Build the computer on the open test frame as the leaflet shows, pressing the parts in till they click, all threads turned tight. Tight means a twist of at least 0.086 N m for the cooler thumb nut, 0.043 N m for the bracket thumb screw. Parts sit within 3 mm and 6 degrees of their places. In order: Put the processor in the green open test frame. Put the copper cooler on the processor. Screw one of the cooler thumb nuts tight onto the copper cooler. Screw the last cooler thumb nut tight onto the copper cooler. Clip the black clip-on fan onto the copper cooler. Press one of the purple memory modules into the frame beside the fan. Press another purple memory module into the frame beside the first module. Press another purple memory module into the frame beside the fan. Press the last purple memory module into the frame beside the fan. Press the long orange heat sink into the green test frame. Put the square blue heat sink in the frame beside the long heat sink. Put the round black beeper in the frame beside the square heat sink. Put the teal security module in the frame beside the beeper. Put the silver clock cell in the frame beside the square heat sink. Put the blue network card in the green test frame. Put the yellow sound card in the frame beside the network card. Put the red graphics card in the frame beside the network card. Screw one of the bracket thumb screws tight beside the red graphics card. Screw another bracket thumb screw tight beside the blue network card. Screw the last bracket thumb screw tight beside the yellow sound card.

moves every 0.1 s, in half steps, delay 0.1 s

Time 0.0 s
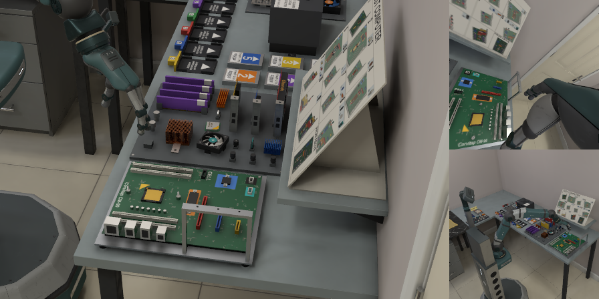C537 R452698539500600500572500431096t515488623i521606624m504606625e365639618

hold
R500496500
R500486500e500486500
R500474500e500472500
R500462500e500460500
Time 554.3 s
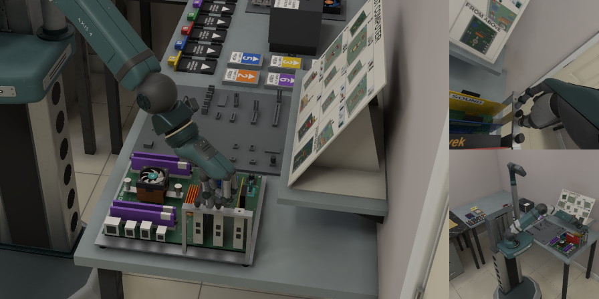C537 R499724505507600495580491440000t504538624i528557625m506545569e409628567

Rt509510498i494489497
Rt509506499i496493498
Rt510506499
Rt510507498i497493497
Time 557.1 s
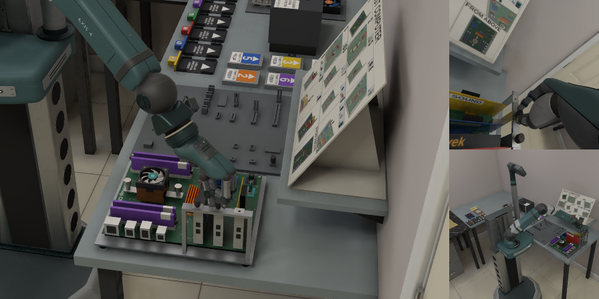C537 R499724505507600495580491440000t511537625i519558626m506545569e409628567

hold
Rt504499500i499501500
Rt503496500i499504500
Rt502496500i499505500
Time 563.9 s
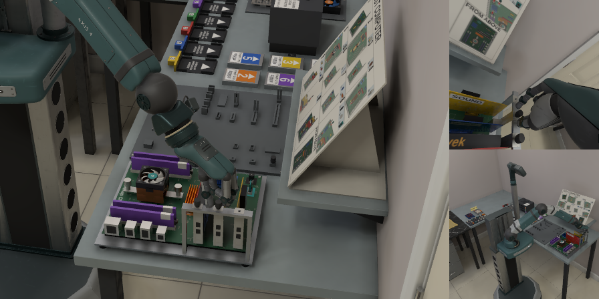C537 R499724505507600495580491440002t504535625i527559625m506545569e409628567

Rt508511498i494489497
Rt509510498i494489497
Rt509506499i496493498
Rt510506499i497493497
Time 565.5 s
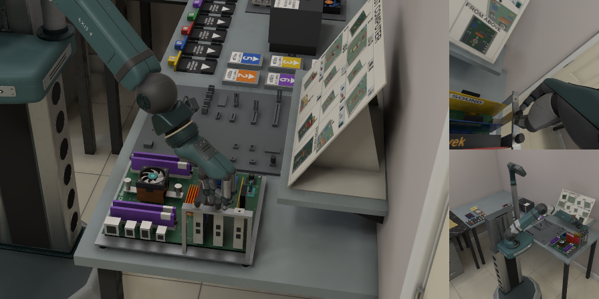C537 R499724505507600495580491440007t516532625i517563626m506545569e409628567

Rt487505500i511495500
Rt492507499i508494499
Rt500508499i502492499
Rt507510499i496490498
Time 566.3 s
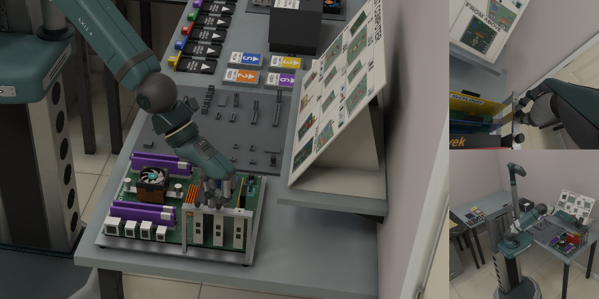C537 R499724505507600495580491440000t507539625i524554626m506545569e409628567

Ri496493496
Rt510509497i495492496
Rt511510497
Rt510511496i497490496
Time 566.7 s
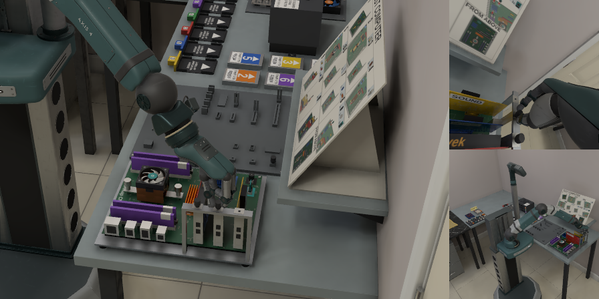C537 R499724505507600495580491440000t510537625i520557626m506545569e409628567

Rt508512496
hold
Rt503499499i499501500
Rt503496499i499504500
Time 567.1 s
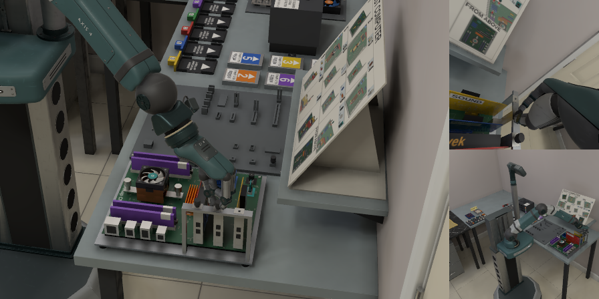C537 R498724505507600495580491440001t515536625i516558625m506545569e409628567

Rt502496500i499505500
Rt497497500i502503500
Rt491500500i507500500
Rt488504500i511496500
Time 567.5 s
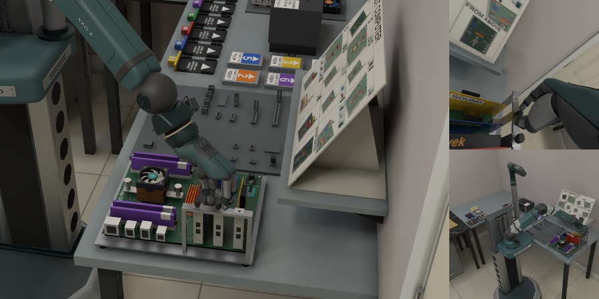C537 R499724505507600495580491440007t515532625i517563626m506545569e409628567

Rt490506500i510495500
Rt496507500i504494499
Rt504510499i498491498
Rt509511498i494489497
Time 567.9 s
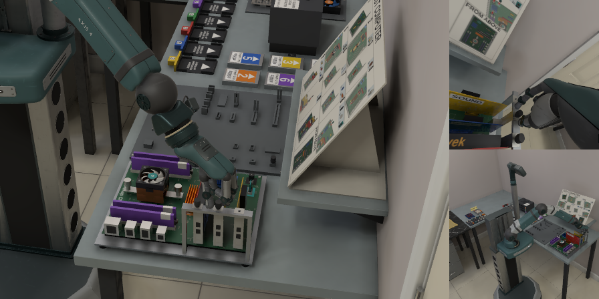C537 R499724505507600495580491440000t504538625i527556625m506545569e409628567

Rt510507499i495492498
hold
Rt510506498i497493497
Rt510508498i497493497
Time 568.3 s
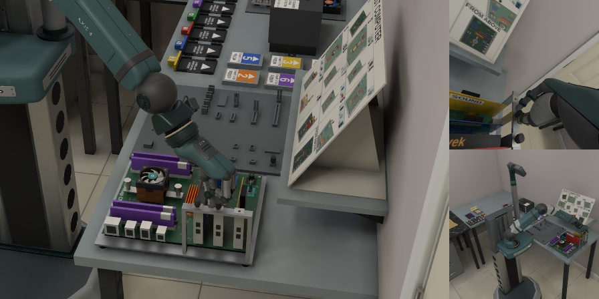C537 R499724505507600495580491440000t508539625i523555626m506545569e409628567

Rt509509497i496492496
Rt509510497i496491496
Rt510511496
Ri498489496
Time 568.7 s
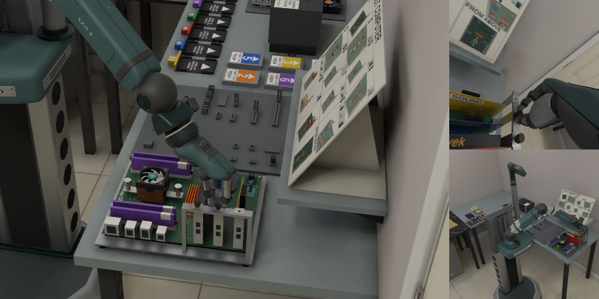C537 R499724505507600495580491440000t511537625i519557626m506545569e409628567

hold
Rt504512496
Rt503506498i501494498
Rt503499499i500502499
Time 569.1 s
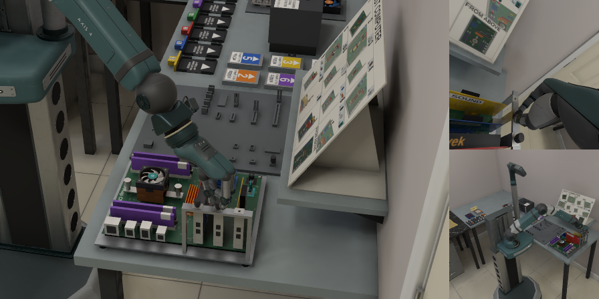C537 R498724505507600495580491440001t515536625i516558626m506545569e409628567

Rt503496500i499505500
hold
Rt500497500
Rt498499500i501501500
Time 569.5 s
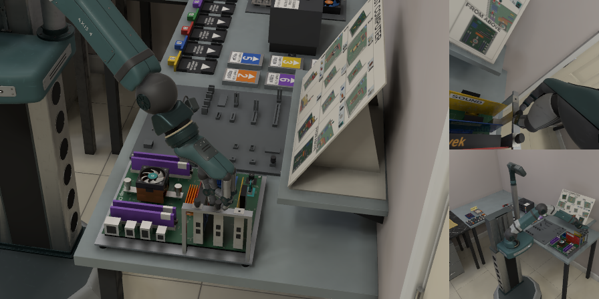C537 R499724505507600495580491440008t517531625i515563626m506545569e409628567

hold
Rt501500500i499500500
Rt500499500i499500500m500499504
Rt499499500
Rt499503500i501497500m500499504
Rt499506500i501495500
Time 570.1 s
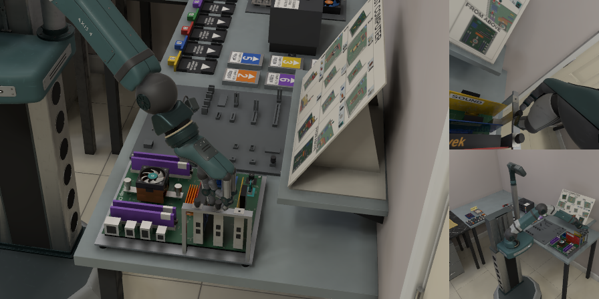C537 R499724505507600495580491440007t515531625i515562626m506544573e409628567

Rt500506500i501495500
Rt500506500i500495500
Rt500504499i500496499
Rt501508497i501493497m500500498
Rt501511496i502489496m500500497
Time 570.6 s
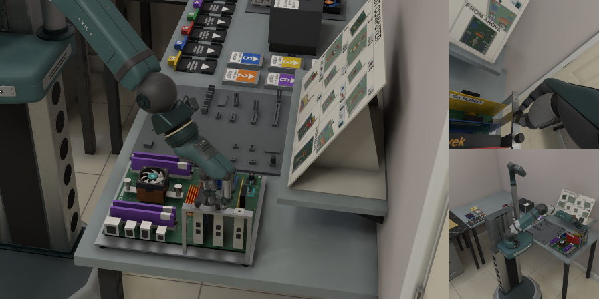C537 R498724505507600495580491440002t515535625i516559626m506544574e409628567

Rt501511496m500500497
Rt501512496i502489496m500500497
Rm500500497
Rm500500497
hold
Rm500500497
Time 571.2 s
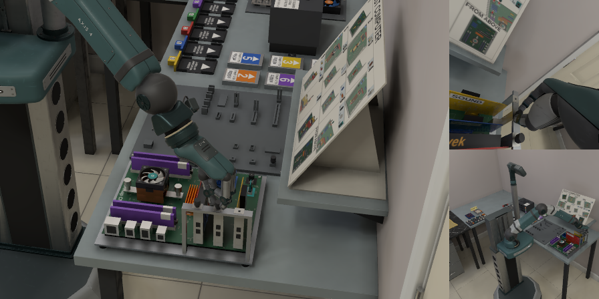C537 R498724505507600495580491440001t515536624i516558625m507544567e409628567

hold
hold
Rm500500497
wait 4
Rt501508497i501492497m500500501
Rt500498500i500502500m500500502
Rt499495500i501505500m500500503
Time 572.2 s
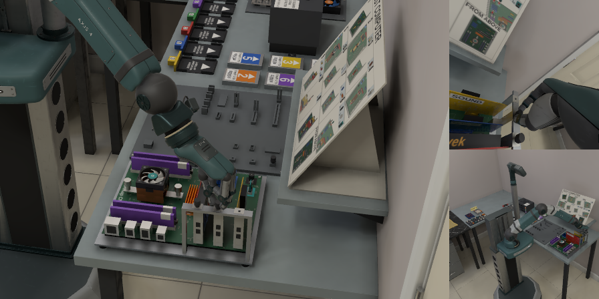C537 R499724505507600495580491440001t515535624i516558625m507544564e409628567

Rt496497500i504504500m500500503
Rt492500500i508500500
Rt490504500i510496500m500500502
Rt492506500i508494500
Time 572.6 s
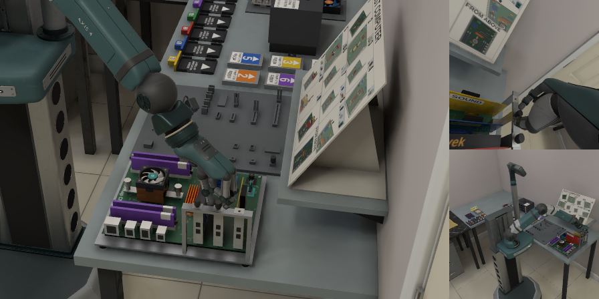C537 R499724505507600495580491440006t509532625i523562625m507544567e409628567

Rt498507500i502493500m500500502
Rt505510499i496491498
Rt509511498i494489496
Rt510507499i495492497
